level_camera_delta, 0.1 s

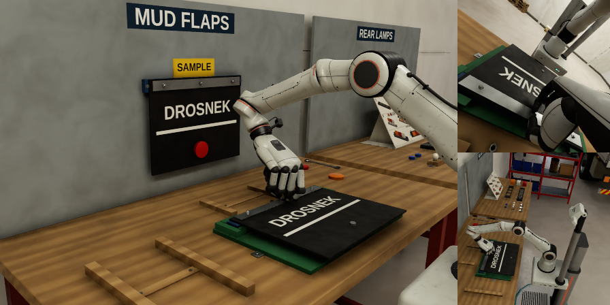R 160 418 1153, -2 100 1, 64 2 -77, 3, tips 24 49 155, 26 81 157, 9 64 89, -14 61 80, -31 59 72. Base. Camera 460, 0 23 97, 100 -1 0

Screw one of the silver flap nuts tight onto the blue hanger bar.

R499500499501444499501t501500500i499502500m500500501r500500499l500500501 B500500500
